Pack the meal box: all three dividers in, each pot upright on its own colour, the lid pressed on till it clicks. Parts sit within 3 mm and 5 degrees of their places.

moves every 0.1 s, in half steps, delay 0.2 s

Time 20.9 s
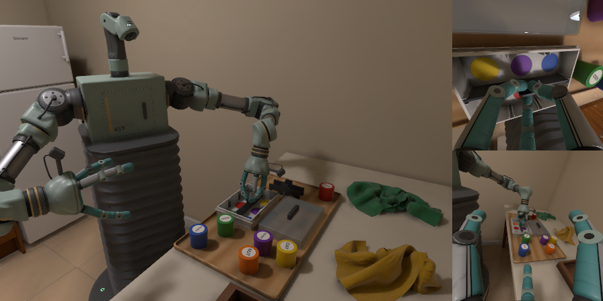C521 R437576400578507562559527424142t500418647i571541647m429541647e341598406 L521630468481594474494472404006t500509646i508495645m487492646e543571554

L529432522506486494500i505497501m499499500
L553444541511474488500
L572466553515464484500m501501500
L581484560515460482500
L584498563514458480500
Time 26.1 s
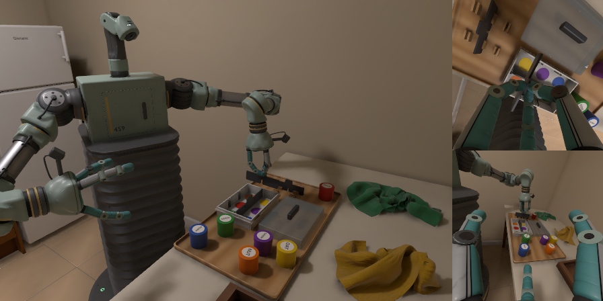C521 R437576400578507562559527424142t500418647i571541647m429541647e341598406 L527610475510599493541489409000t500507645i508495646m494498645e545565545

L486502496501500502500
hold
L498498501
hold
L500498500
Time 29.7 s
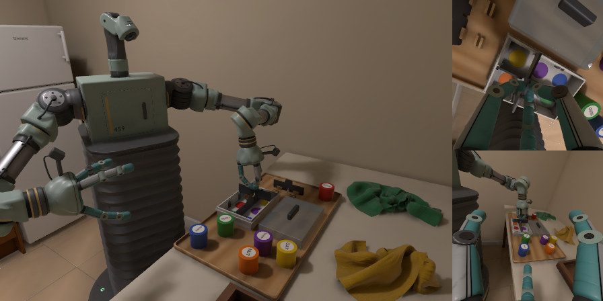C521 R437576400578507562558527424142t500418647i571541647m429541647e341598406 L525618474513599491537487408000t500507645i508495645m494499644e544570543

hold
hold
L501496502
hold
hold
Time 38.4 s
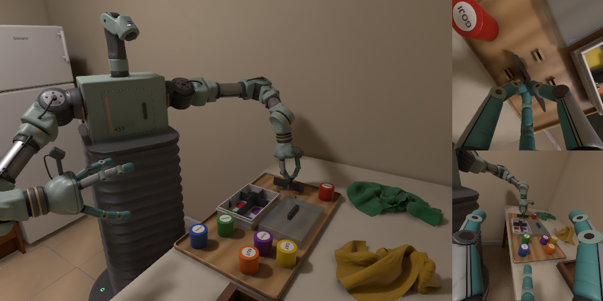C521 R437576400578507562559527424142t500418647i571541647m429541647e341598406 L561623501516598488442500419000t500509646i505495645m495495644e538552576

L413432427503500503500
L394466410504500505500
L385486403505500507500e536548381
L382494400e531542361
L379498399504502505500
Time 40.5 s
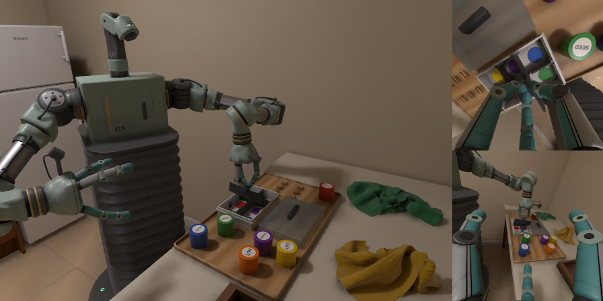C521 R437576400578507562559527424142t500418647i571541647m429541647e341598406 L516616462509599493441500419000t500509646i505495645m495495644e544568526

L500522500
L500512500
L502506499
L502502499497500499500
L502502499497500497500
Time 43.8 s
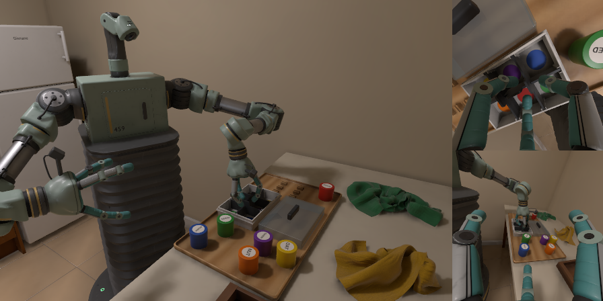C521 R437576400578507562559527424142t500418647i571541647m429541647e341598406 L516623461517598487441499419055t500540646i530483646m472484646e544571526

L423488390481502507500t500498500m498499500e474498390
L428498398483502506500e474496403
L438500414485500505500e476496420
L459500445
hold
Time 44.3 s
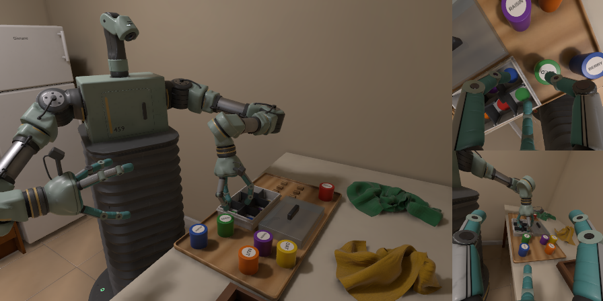C521 R437576400578507562559527424142t500418647i571541647m429541647e341598406 L502619440512596477441488420065t500541647i535480647m466480647e540570507

hold
hold
hold
hold
hold
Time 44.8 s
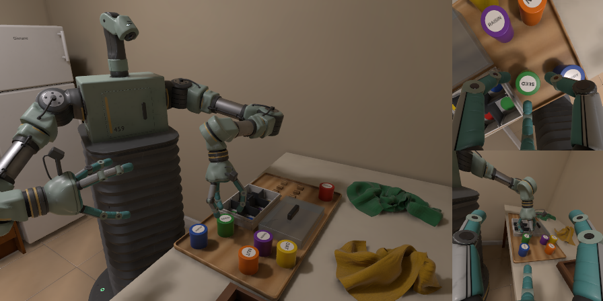C521 R437576400578507562559527424142t500418647i571541647m429541647e341598406 L499619436512596475441486420065t500541647i535480647m465480647e538569503

L498502501506500504500
L500506500515500507500
L500512500525500510500
L501514497533500514500
L499518498533500516500
L499522498531500515500
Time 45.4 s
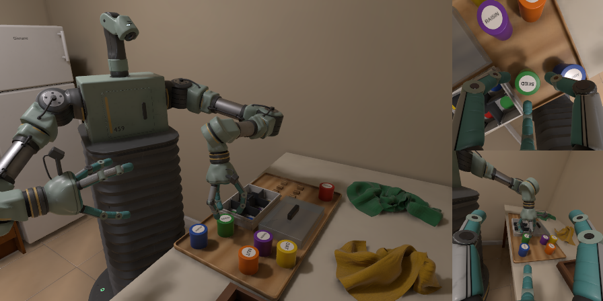C521 R437576400578507562559527424142t500418647i571541647m429541647e341598406 L499621436507599485442492419065t500541646i535480647m465480647e537569501

L500528500522500509500
L500532500513500506500
L499526503
hold
hold
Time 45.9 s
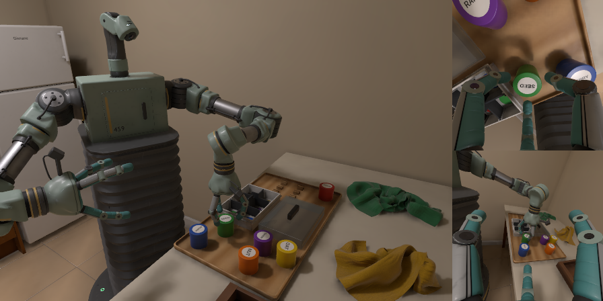C521 R437576400578507562559527424142t500418647i571541647m429541647e341598406 L499626436500600499442500419065t500541646i535480647m465480647e535570496

hold
hold
Lt500496500i496502500m504503500
Lt500495500m505503500
Lt500495500i496502500
Lt500495500i496503500m505503500
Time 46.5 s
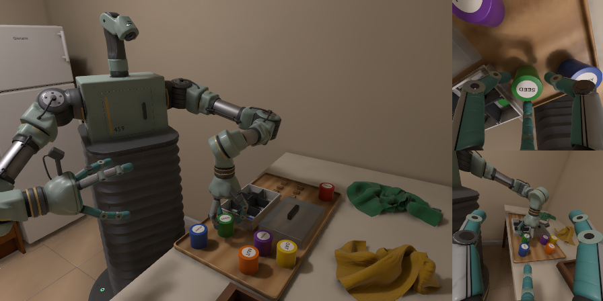C521 R437576400578507562559527424142t500418647i571541647m429541647e341598406 L499628436500600500442500419059t500538647i533481647m468482647e535571496

Lt500495500i496503500m505503500
Lt500495500i496503500m505503500
Lt500498500i499500500m501500500
Lt500496499i494503498m506503498
Lt500492497i489506496m511506495
Lt500489496i485508494m516509493
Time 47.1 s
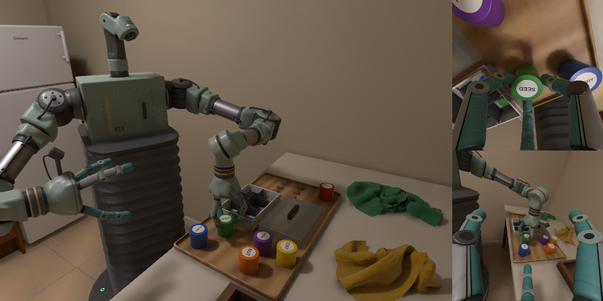C521 R437576400578507562559527424142t500418647i571541647m429541647e341598406 L499628436500600500442500419049t500532647i529483647m472484647e535571496

L501492502m515509494
L501464502m514508495
L500430506
L504396522500502500500
L510384545
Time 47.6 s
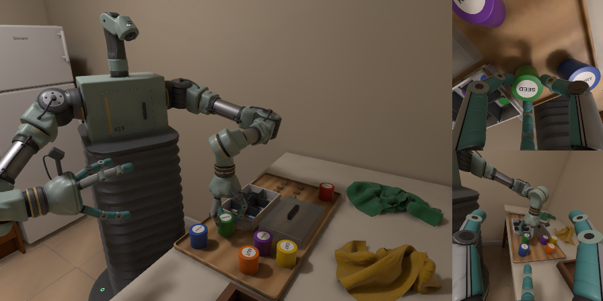C521 R437576400578507562559527424142t500418647i571541647m429541647e341598406 L499624436500600500442500419047t500532646i529484646m473485646e536568496

L519406582500504500500
L526444614500504500500e540476594
L527482618500506500500
L524508604
L515512567
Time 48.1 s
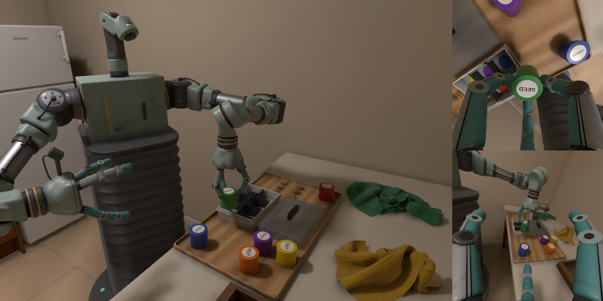C521 R437576400578507562559527424142t500418647i571541647m429541647e341598406 L502609451500600499440499420047t500531646i529484646m473485646e542559509

L506508536
L501502515
hold
hold
hold
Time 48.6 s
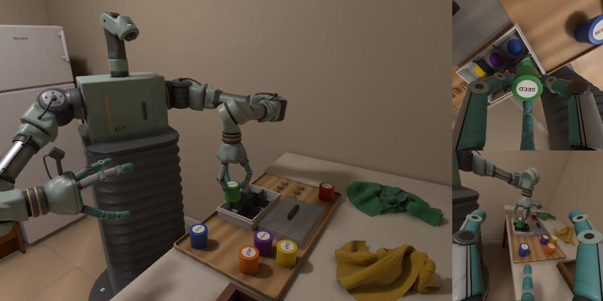C521 R437576400578507562559527424142t500418647i571541647m429541647e341598406 L504610459500600499439500421047t500531646i529484646m473485646e544561517

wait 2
L499514503
L499530503
L497550503
L499560503
L499562503
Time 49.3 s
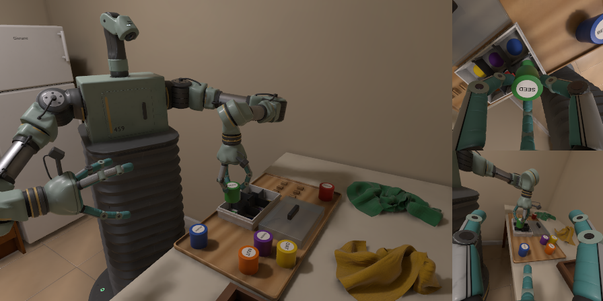C521 R437576400578507562559527424142t500418647i571541647m429541647e341598406 L504614459500600500439500421047t500531646i529484646m473485646e544563517

L499558503
L499546503500500500500
L499534503
hold
hold
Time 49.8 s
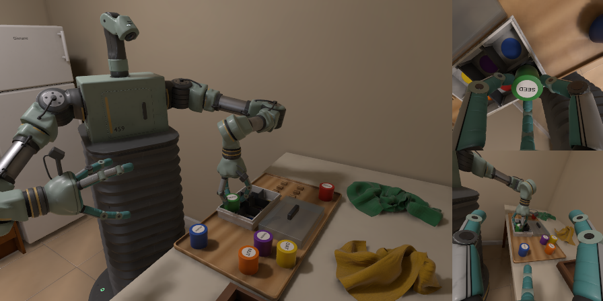C521 R437576400578507562559527424142t500418647i571541647m429541647e341598406 L504625459500600500439500421047t500531646i529484646m473485646e543569518

hold
hold
hold
L498500501t500495499i493504498m507504498
Lt500499500i499500500m501500500
Lt500502500i501499500m499499500
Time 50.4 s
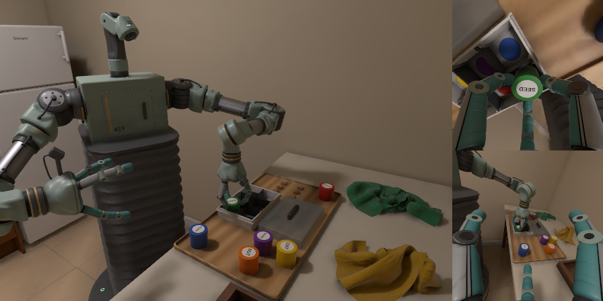C521 R437576400578507562559527424142t500418647i571541647m429541647e341598406 L504627459500600500439500421048t500532646i529484646m473485646e543570518

Lt500503500i502499500m498499500
Lt500504500i503499500m497499500
L499494503t500504500i503498500m497498500
L497466499i502499500m496498500
L490438491497504499500t500502500
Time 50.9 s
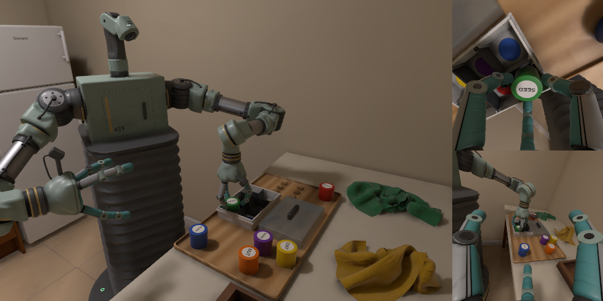C521 R437576400578507562559527424142t500418647i571541647m429541647e341598406 L504627459500600500439500421056t500536646i532482646m470483647e543570518

L469434460490514497500m498499500
L444448426481524494500
L426474399476532492500
L416492383473536490500
L412502378473538489500
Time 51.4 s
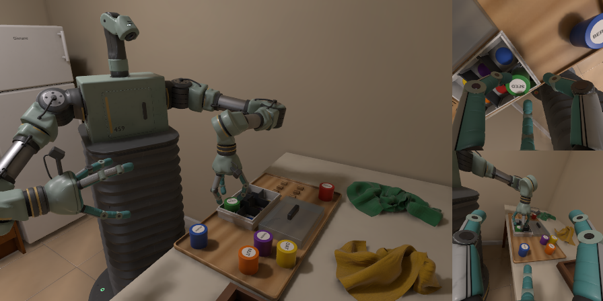C521 R437576400578507562559527424142t500418647i571541647m429541647e341598406 L498618450502600492431496427060t500538646i533481646m467481647e541565508

L411506381472538487500e445520392
L420506395474534488500
L434504415477528489500
L457502445
hold
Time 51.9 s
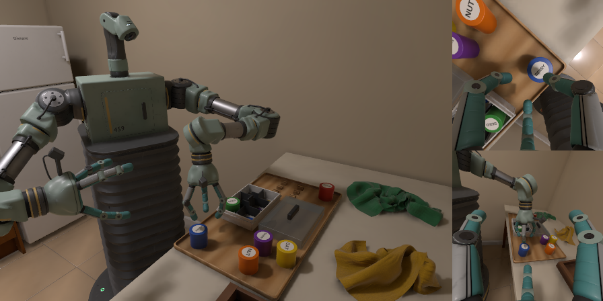C521 R437576400578507562559527424142t500418647i571541647m429541647e341598406 L481619426506596473415491448060t500538646i533481646m467481647e531568488

L492498490
hold
hold
hold
hold
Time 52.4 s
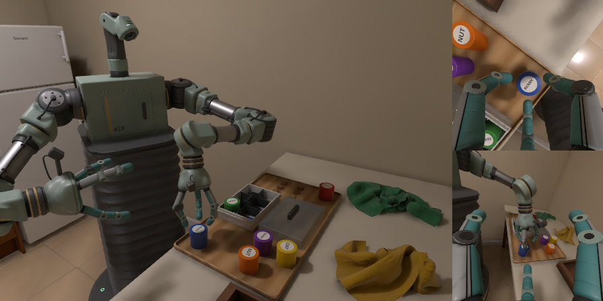C521 R437576400578507562559527424142t500418647i571541647m429541647e341598406 L479619423506595471414491451060t500538646i533481646m467481647e529568485

hold
L501498504
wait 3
L501502502507500502500t500503500i502498500m498499500
L500506500517500505500
L500510500528500507500t500502500
L499514498536500506500m499499500
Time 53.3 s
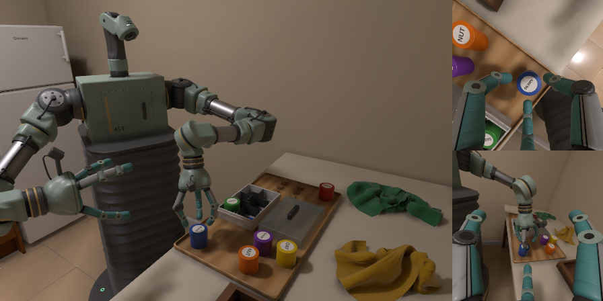C521 R437576400578507562559527424142t500418647i571541647m429541647e341598406 L479620423506596472414491450062t500539646i534481646m466481647e529568485

L499518498539502507500
L497522499537502508500
L500528500525500506500
L501532502514500504500
L501526502507500502500
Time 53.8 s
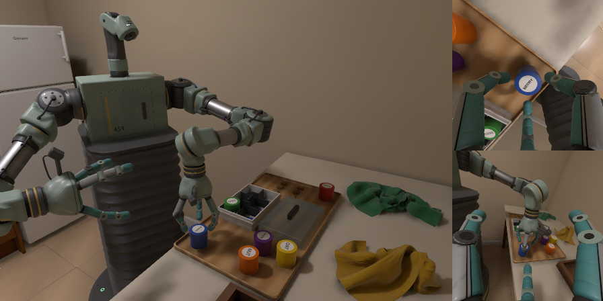C521 R437576400578507562559527424142t500418647i571541647m429541647e341598406 L479624423501600496414499450065t500540646i535480646m465480647e524567479

hold
hold
hold
hold
Lt500496500i497502500m504502500
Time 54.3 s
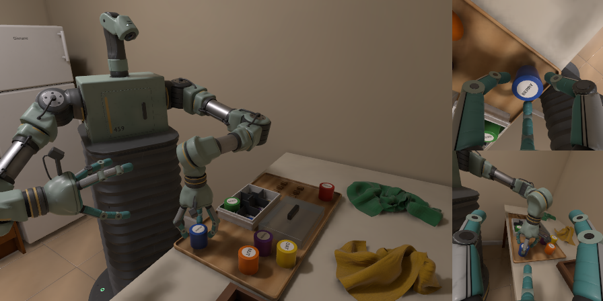C521 R437576400578507562559527424142t500418647i571541647m429541647e341598406 L479628423500600500414500450065t500540646i535480646m465480647e523568478

Lt500495500i496503500m504503500
Lm504503500
Lt500495500i496502500m505503500
Lt500495500i496502500m505502500
Li496502500m505502500
Lt500501500i496502500m501500500
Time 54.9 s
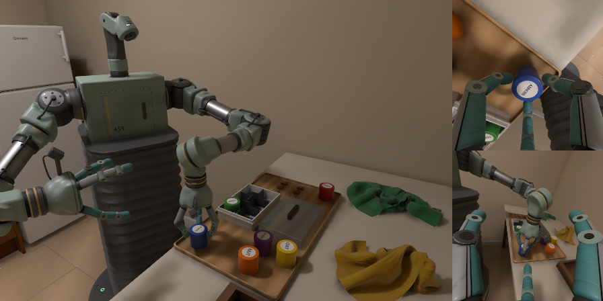C521 R437576400578507562559527424142t500418647i571541647m429541647e341598406 L479628423500600500414500450051t500533646i530483646m471483647e523568478

Lt500497499i496503499m505503498
Lt500492498i491505497m510506496
Lt500488496i487508495m515509494
L501492504
L501466504i487507495
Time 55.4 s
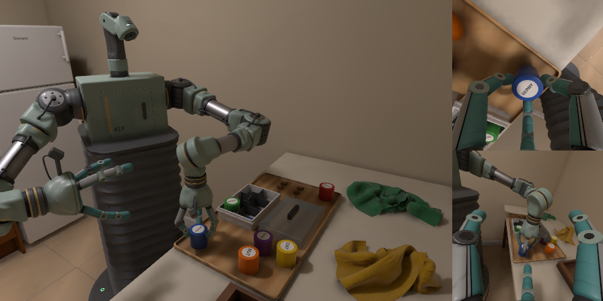C521 R437576400578507562559527424142t500418647i571541647m429541647e341598406 L479628423500600500414500450048t500532646i528484646m473484646e523568478

L502432506t500490497
L515400512500506500500e517438505
L532384525500512500500e528426520
L564402547500524500500e548436553
L592434567500534500500
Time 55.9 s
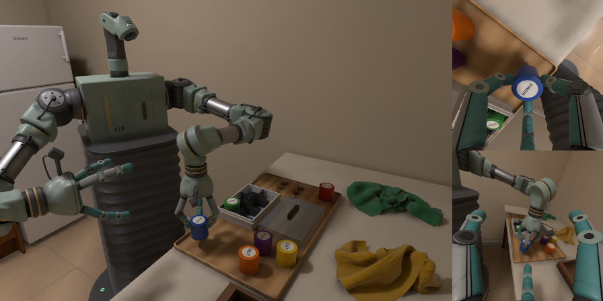C521 R437576400578507562559527424142t500418647i571541647m429541647e341598406 L482613425500600500412500453048t500532646i528484646m473484646e526560479

L614468583500542500500
L624488587500546500500
L627498589500548500500
L624504587500546500500
L606510577500540500500
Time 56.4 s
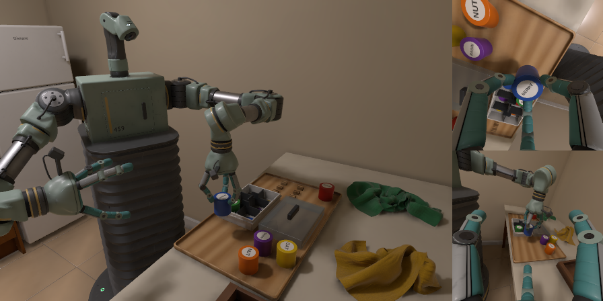C521 R437576400578507562559527424142t500418647i571541647m429541647e341598406 L502608438500600500403500476048t500532646i528484646m473484646e539552499

L583514562500532500500
L553514541502522499500
hold
hold
hold
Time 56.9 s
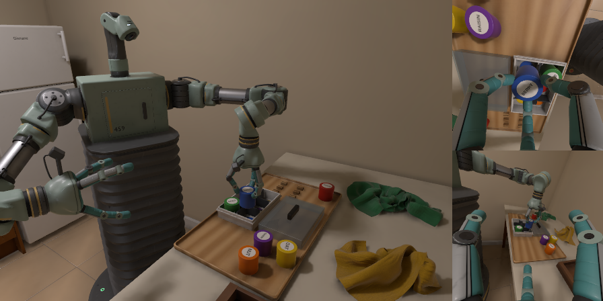C521 R437576400578507562559527424142t500418647i571541647m429541647e341598406 L518610450500600500400500497048t500532646i528484646m473484646e544551515

hold
hold
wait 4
L498496501
hold
hold
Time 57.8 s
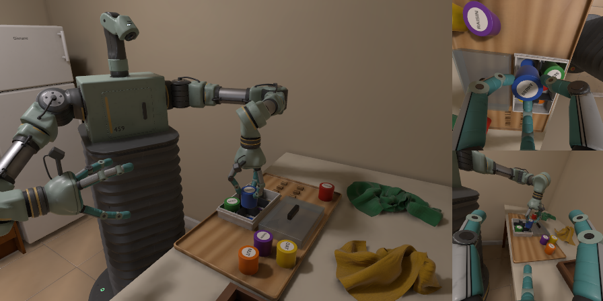C521 R437576400578507562559527424142t500418647i571541647m429541647e341598406 L518611450500600501400500498048t500532646i528484646m473484646e544551515

L496512501
L496530501498500501500
L497550503
L499560503
L499562503m513508496
L499558503
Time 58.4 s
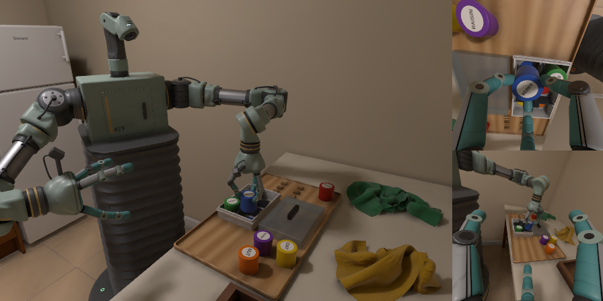C521 R437576400578507562559527424142t500418647i571541647m429541647e341598406 L518618450500600500400500498048t500532646i528484646m473484646e544555515

L499546503
L499532503
L499518503
hold
hold
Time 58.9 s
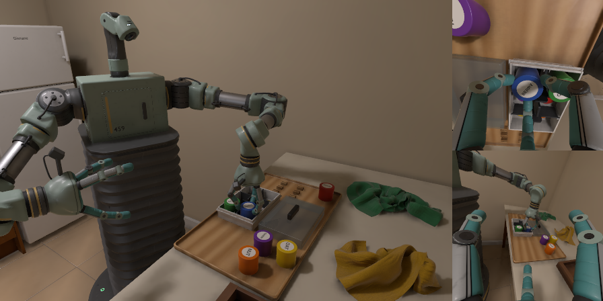C521 R437576400578507562559527424142t500418647i571541647m429541647e341598406 L518626450500600500400500498048t500532646i528484646m473485647e544560515

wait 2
L500498500t500492498i490506497m510506497
L500500500t500497499i497502499m503502499
Lt500501500i501500500m499500500
Lt500502500i502499500m498499500
Lt500503500i503498500m497498500
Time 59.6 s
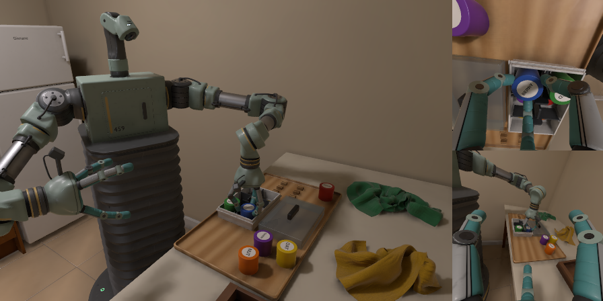C521 R437576400578507562559527424142t500418647i571541647m429541647e341598406 L518627450500600500400500498052t500534646i530483646m471484647e544560515

L499494503t500504500i503498500m497498500
L498472501m497498500e501492496
L500448494497502499500m497498500e500484494
L505438466491508493500t500501500e497478480
L513444436483514487500t500501500i501500500m499499500e492480465
L520468406474518482500e487490452
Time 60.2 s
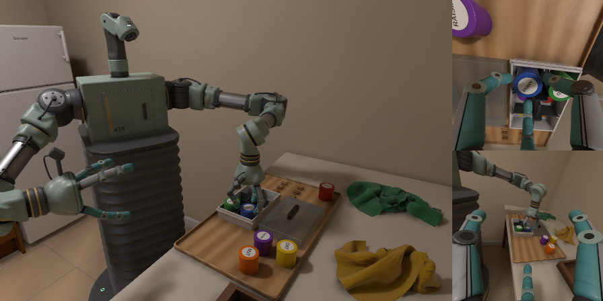C521 R437576400578507562559527424142t500418647i571541647m429541647e341598406 L518620447501600497400501500059t500538646i532481646m467481647e544558515

L524488388469522479500
L525502381469524477500
L525508381470524477500
L523508396473520478500
L517506417479516482500
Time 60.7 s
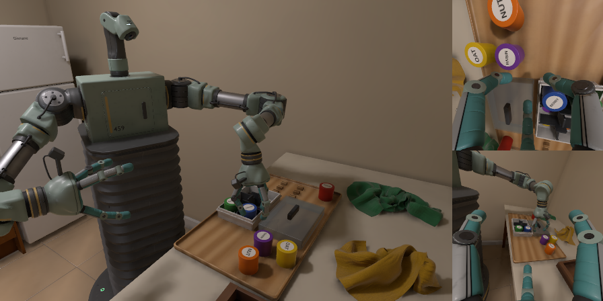C521 R437576400578507562559527424142t500418647i571541647m429541647e341598406 L523619427512597480402515511060t500538646i533481646m467481647e541558505

L511504447485510488500
hold
hold
hold
hold
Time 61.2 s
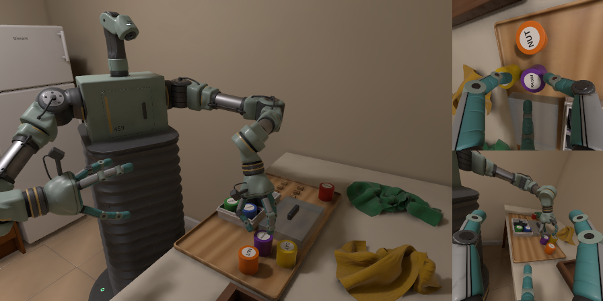C521 R437576400578507562559527424142t500418647i571541647m429541647e341598406 L525620415518594469404524517060t500538646i533481646m467481647e539560500

hold
L499500503508500504500t500502500i502498500m498499500
L500504500518500509500
L499508498529500515500i502499500
L499510496535500521500
L499514496538500525500
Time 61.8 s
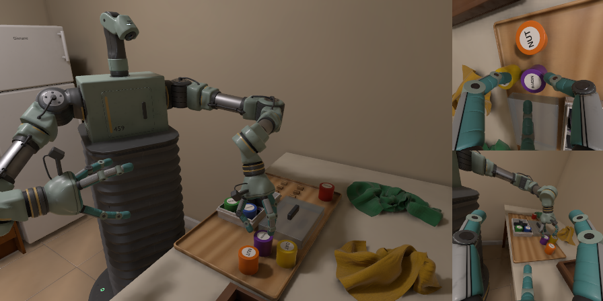C521 R437576400578507562559527424142t500418647i571541647m429541647e341598406 L526621415515596476404519518064t500540646i535480646m465480647e537559497

L497518499538500523500
L497524499529500517500
L498530501519500510500
L499524503
hold
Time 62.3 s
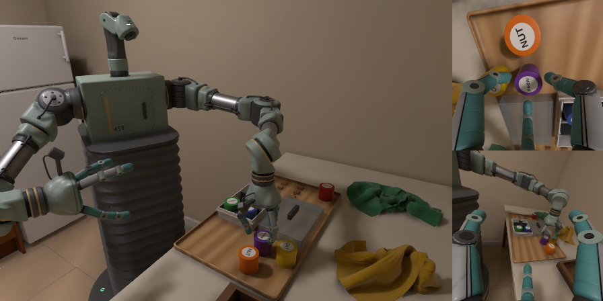C521 R437576400578507562559527424142t500418647i571541647m429541647e341598406 L525625415501600498402502520064t500540646i535480646m465480647e531558486

hold
hold
hold
Lt500496500i497502500m504502500
Li496502500
Lt500496500m505503500
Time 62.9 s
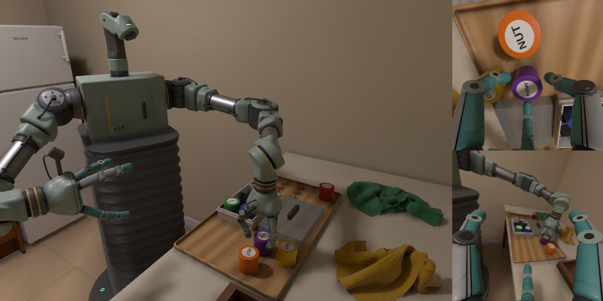C521 R437576400578507562559527424142t500418647i571541647m429541647e341598406 L525627415501600500402501520063t500539646i535480646m465480647e531559485

L499498503t500496500i496502500m505503500
Lt500496500i496502500m505503500
Lt500496500i496502500m505503500
Lt500496500i496502500m502501500
Lt500498500i497501500m504502499
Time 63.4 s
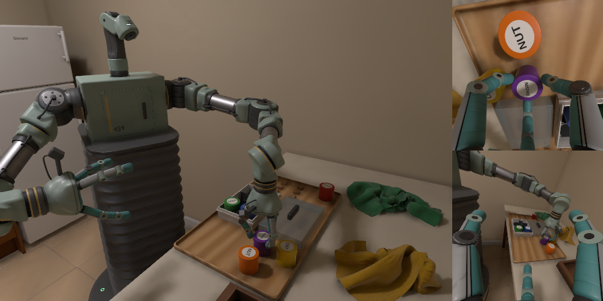C521 R437576400578507562559527424142t500418647i571541647m429541647e341598406 L525627415501600500402501520050t500533647i529483647m472484647e531559485

Lt500494498i492504497m509505496
Lt500490497i487508495m514508494
L501492502i486508494m515508494
L499464503t500490497i486508495
L500432506500498500500m514508495
L499398522500496500500i487507496
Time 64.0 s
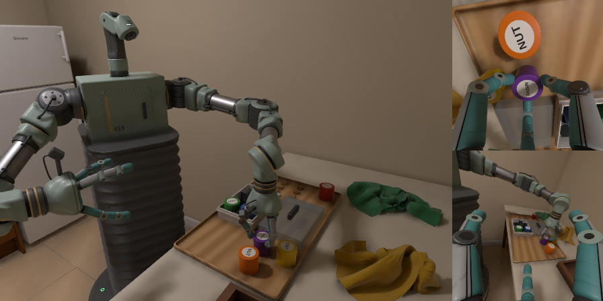C521 R437576400578507562559527424142t500418647i571541647m429541647e341598406 L525625415501600500402501520048t500532646i528484646m473485646e531558485

L500384547500492500500
L502402584500488500500e541456568
L504436619500482500500e553478600
L507470644501478502500
L506490655501476502500
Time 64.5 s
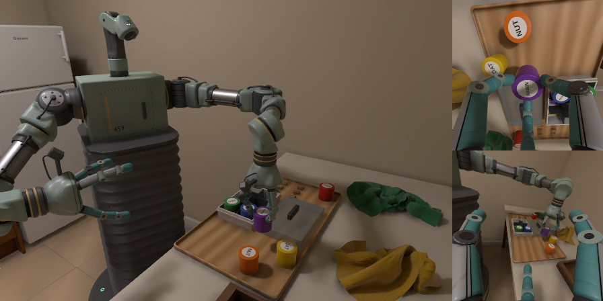C521 R437576400578507562559527424142t500418647i571541647m429541647e341598406 L525608428501600500401501513048t500532646i528484646m473485646e537548495

L506500659501476502500
L504504656500476500500
L503510635500478500500
L502514607500482500500
L501514570
